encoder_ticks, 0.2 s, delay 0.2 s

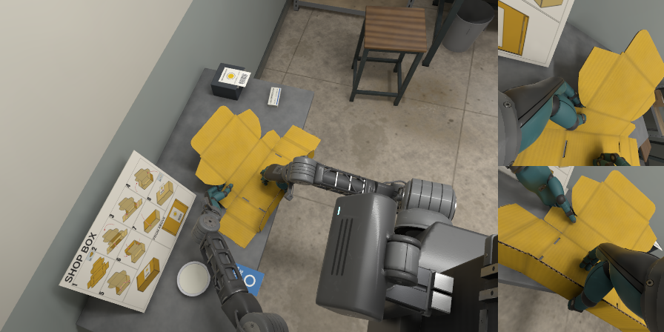R joints -9 23 4 128 13 -88 25, 430 -328 822, -9 3 -100, 96 -27 -9, 72, tips 14 4 125, 21 90 126, 4 92 125, -13 92 122. L joints 62 -15 -76 29 109 -37 44, 587 -274 845, -40 -87 -29, -81 19 56, 3, tips 14 -43 122, 21 -62 126, 4 -60 126, -13 -57 122. Torso joints 314. Base. Camera 273 132 1973, 22 -40 -89, -94 -34 -8
1942,2315,2092,3508,2194,1042,2337,72,14,4,125,21,90,126,4,92,125,-13,92,122,2753,1880,1179,2373,3286,1622,2553,3,14,-43,122,21,-62,126,4,-60,126,-13,-57,122,314,0,0,2048

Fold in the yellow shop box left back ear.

1942,2314,2087,3495,2200,1031,2336,77,16,2,124,22,97,125,4,93,126,-13,92,122,2750,1873,1192,2367,3300,1590,2550,20,14,-32,124,20,-67,125,4,-66,125,-12,-67,121,314,0,0,2048
